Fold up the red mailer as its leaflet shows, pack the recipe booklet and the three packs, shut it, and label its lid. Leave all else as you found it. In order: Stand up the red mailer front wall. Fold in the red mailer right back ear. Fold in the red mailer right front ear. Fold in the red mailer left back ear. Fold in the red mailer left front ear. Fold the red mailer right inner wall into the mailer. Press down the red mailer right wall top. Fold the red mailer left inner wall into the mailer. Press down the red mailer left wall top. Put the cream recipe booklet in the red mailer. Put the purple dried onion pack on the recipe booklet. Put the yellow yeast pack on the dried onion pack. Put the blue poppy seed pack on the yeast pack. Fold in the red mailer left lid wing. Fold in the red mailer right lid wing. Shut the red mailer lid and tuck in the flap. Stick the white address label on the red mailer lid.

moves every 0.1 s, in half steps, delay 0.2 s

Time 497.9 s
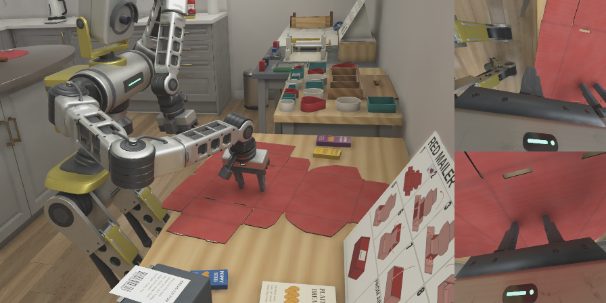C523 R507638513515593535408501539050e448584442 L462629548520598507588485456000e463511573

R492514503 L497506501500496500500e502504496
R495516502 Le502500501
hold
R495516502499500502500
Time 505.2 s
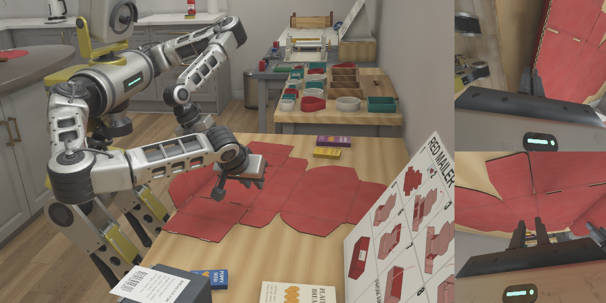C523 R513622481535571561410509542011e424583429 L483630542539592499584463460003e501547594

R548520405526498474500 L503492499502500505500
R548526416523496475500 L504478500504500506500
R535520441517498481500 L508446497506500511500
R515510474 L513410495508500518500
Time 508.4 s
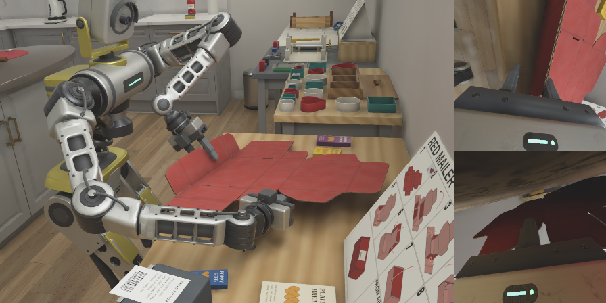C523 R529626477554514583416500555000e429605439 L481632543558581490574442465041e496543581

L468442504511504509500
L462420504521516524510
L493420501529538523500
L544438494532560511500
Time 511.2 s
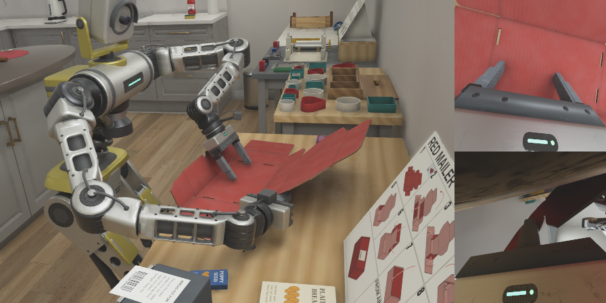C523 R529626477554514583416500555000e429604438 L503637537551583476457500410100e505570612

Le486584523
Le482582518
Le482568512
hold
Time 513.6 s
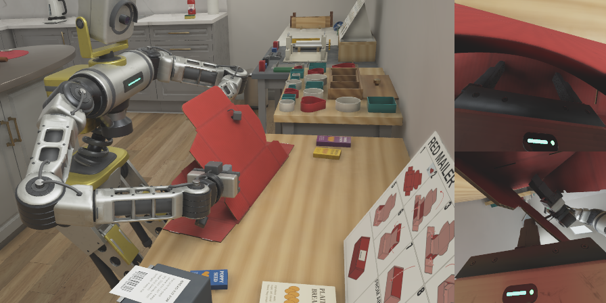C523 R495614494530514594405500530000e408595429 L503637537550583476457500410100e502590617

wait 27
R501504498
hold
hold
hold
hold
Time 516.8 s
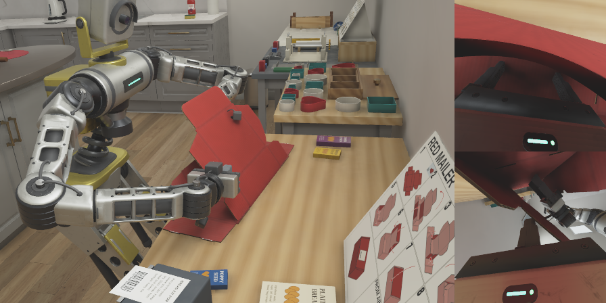C523 R494614494530514594405500530000e408595429 L503637537550583476457500410100e502590617

R505500498
R524492490
R542482483
R557482476
R566488471
R571498469
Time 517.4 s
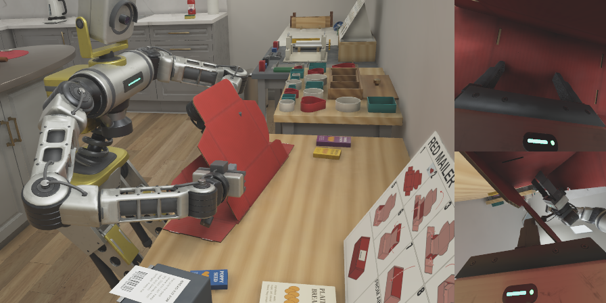C523 R500612492530514594405500530000e415596430 L503637537550583476457500410100e502590617

R577510467500502500500
R577524467500510500500
R573534470500518500500
R561542473500524500500
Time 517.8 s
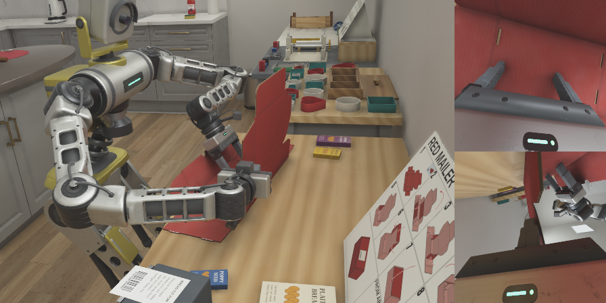C523 R518613484532514594405500532000e429599436 L503637537550583476457500410100e502590617

R550544478500524500500
R535540482500520500500
R521530481496514500500
R491522444471502503500
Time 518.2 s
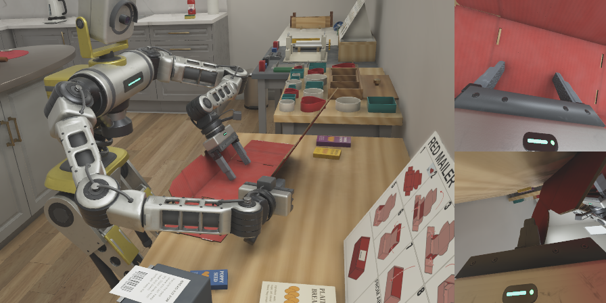C523 R528620479545514588411500545000e433603439 L503637537550583476457500410100e502590617

R460520403447492508500
R435536402438492513500e457434452
R422556427442496515500
R429558458456500512500
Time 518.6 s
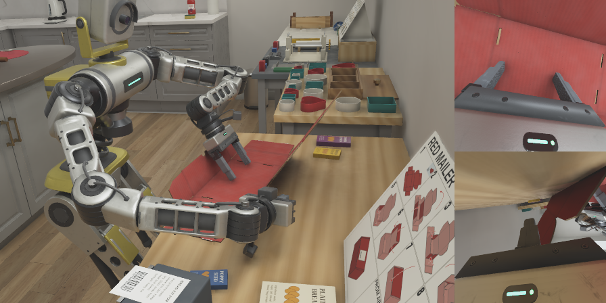C523 R523625465544538581411509544000e428594433 L503637537550583476457500410100e502590617

R447546480470502509500
R472526495485502505500
R490510498495500502500
hold
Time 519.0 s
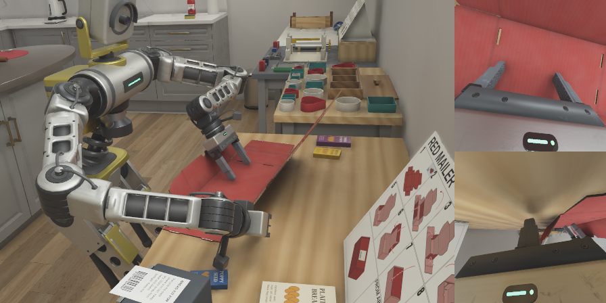C523 R510636457540563566410514541000e417589428 L503637537550583476457500410100e502590617

hold
hold
R500494511 L497518501504500510500
R502488522500502500500 L499518502508500518500
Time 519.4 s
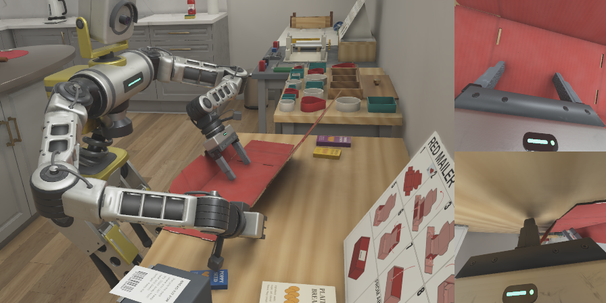C523 R509637457540564566410514541000e417589428 L503637537550583476457500410100e502590617

R511490541 L500518500511500522500
R519496553 L500518500511500522500
R506490548 L500518500511500522500
R484480533 L499518502509500521500
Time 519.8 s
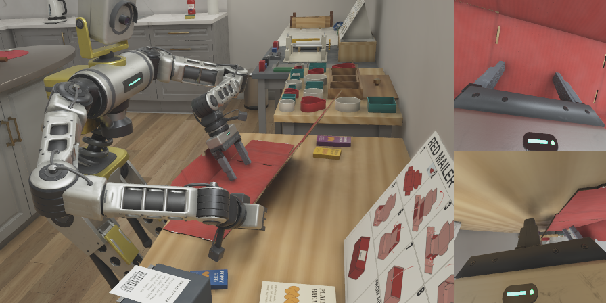C523 R511635465540564565410514542000e418589428 L503638537540590481457500410100e502588616

R462470530488502502500 L499518502509500521500
R449468540475504503500 L497518501509500521500
R451470556469506502500 L497518501509500519500
R463476569466506503500 L497518501508500518500
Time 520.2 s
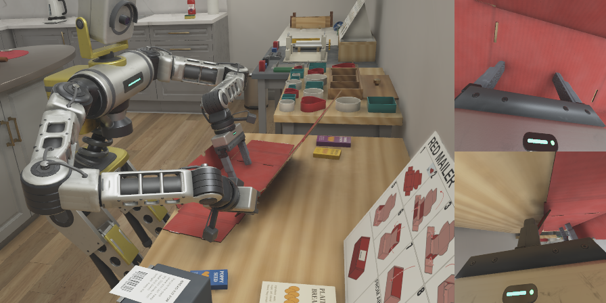C523 R503628474541572556411518542000e411583426 L503638537525596488457500410100e503587615

R479486578468506504500 L497518501505500513500
R493496579471506503500
R510506576482506501500
R526512569492504499500
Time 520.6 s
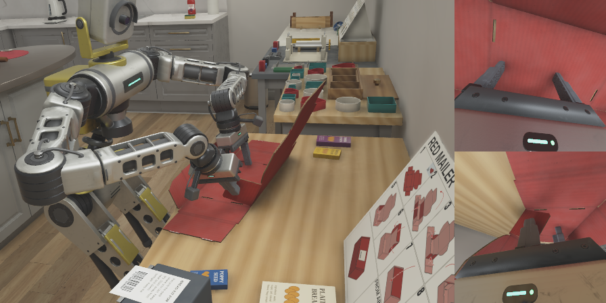C523 R499625491542583536412526540000e417581427 L503638537519598491457500410100e503587613

R538520555496502498500
R546522541496500498500e562514528
R550526525
R546524515498500499500
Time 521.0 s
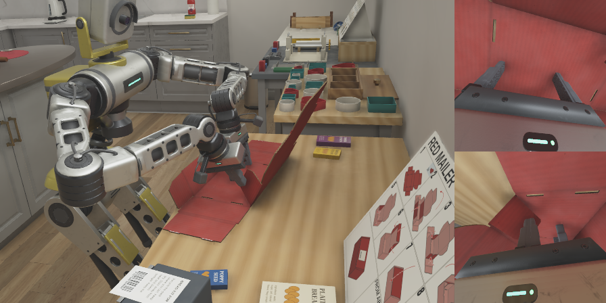C523 R507629502543584533413529541000e431585432 L503638537519598491457500410100e503587613

R528518505
hold
hold
hold
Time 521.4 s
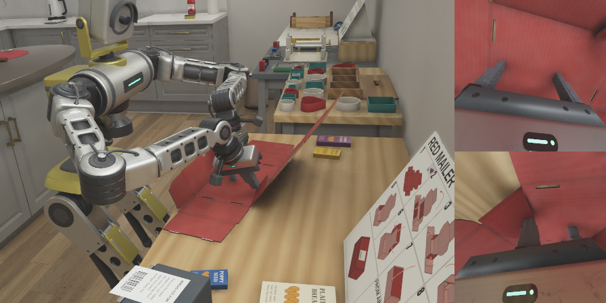C523 R512632503543584532413529541000e437587435 L503638537519598491457500410100e503587613

hold
hold
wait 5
R496498498
R476486490
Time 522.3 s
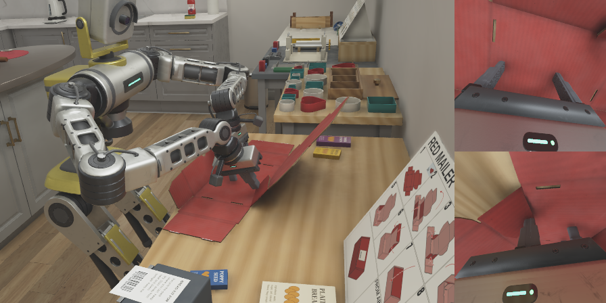C523 R512632503543584532413529541000e436587435 L503638537519598491457500410100e503587613

R455472479502500501500
R447468461506500502500
R450474443507498503500
R467486428512496503500
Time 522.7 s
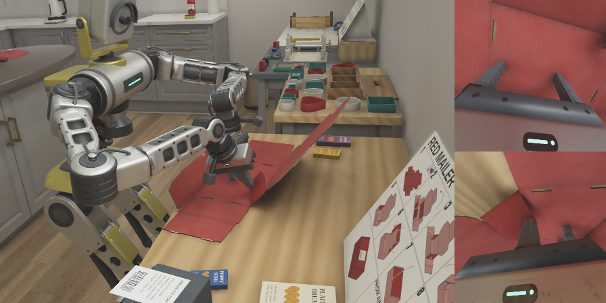C523 R504627498543584534413528541000e428584430 L503638537519598491457500410100e503587613

R480490423516496504500
R466466445506498518500
R441438476491500533500
R418444509481502542500
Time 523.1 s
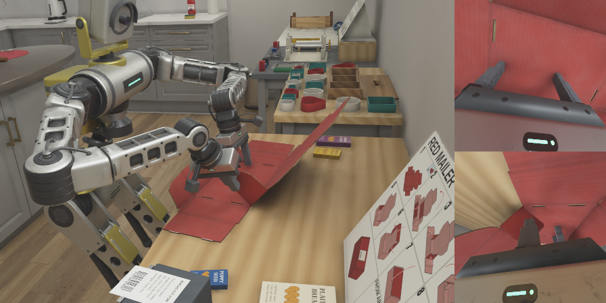C523 R497624484540582541412522542000e413579426 L503638537519598491457500410100e503587613

R405470532479502545500e530474501
R399486545479502545500
R398494547481502542500
R401508552487500531500
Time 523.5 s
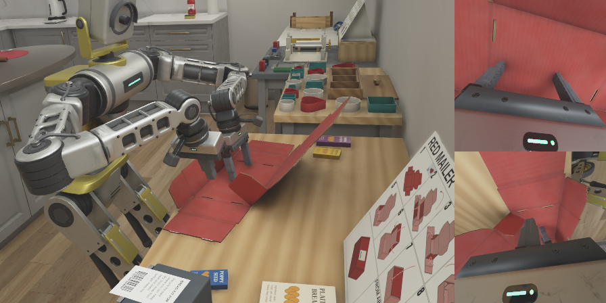C523 R479614488514594530409500541000e419574426 L503638537519598491457500410100e503587613

R406522554493500521500
R413542553498496525500
R428558548501494533500
R465582527502496520500
